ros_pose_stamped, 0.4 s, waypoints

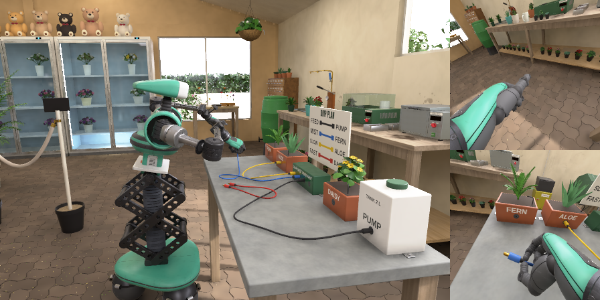R 492 -2 906, 15 41 -90, 95 -32 1, 0, tips 18 36 107, 19 53 108, 6 45 62, -10 43 56, -22 42 51. L 437 455 969, 31 -21 -93, -56 -83 0, 0, tips 65 -96 80, 22 -56 84, 5 -57 88, -12 -53 84, -29 -50 73. Base. Camera 167 -1824 1324, 13 97 -21, 99 -14 -2
right_pose: {position: {x: 0.4916, y: -0.0019, z: 0.9061}, orientation: {x: -0.791, y: -0.569, z: -0.187, w: 0.126}}
right_gripper: {position: 0.0000}
right_thumb: {thumb_x: 0.0176, thumb_y: 0.0360, thumb_z: 0.1067}
right_index: {index_x: 0.0189, index_y: 0.0526, index_z: 0.1084}
right_middle: {middle_x: 0.0063, middle_y: 0.0452, middle_z: 0.0622}
right_ring: {ring_x: -0.0097, ring_y: 0.0431, ring_z: 0.0556}
right_little: {little_x: -0.0220, little_y: 0.0418, little_z: 0.0509}
left_pose: {position: {x: 0.4369, y: 0.4553, z: 0.9687}, orientation: {x: 0.938, y: -0.290, z: 0.181, w: 0.057}}
left_gripper: {position: 0.0000}
left_thumb: {thumb_x: 0.0645, thumb_y: -0.0961, thumb_z: 0.0798}
left_index: {index_x: 0.0224, index_y: -0.0562, index_z: 0.0840}
left_middle: {middle_x: 0.0050, middle_y: -0.0571, middle_z: 0.0885}
left_ring: {ring_x: -0.0120, ring_y: -0.0532, ring_z: 0.0836}
left_little: {little_x: -0.0293, little_y: -0.0497, little_z: 0.0725}
base: {forward: 0.0000, left: 0.0000, turn_left: 0.000}

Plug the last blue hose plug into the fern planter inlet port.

right_pose: {position: {x: 0.5150, y: 0.0082, z: 0.9050}, orientation: {x: -0.871, y: -0.437, z: -0.174, w: 0.145}}
right_thumb: {thumb_x: 0.0186, thumb_y: 0.0480, thumb_z: 0.1007}
right_index: {index_x: 0.0212, index_y: 0.0411, index_z: 0.1012}
right_middle: {middle_x: 0.0063, middle_y: 0.0451, middle_z: 0.0628}
right_ring: {ring_x: -0.0098, ring_y: 0.0433, ring_z: 0.0555}
right_little: {little_x: -0.0217, little_y: 0.0419, little_z: 0.0509}
left_pose: {position: {x: 0.4371, y: 0.4555, z: 0.9684}, orientation: {x: 0.938, y: -0.290, z: 0.181, w: 0.057}}
left_thumb: {thumb_x: 0.0646, thumb_y: -0.0961, thumb_z: 0.0798}
left_index: {index_x: 0.0223, index_y: -0.0567, index_z: 0.0841}
left_middle: {middle_x: 0.0050, middle_y: -0.0567, middle_z: 0.0881}
left_ring: {ring_x: -0.0119, ring_y: -0.0532, ring_z: 0.0836}
left_little: {little_x: -0.0295, little_y: -0.0489, little_z: 0.0723}
base: {forward: 0.0001, left: 0.0002, turn_left: 0.000}
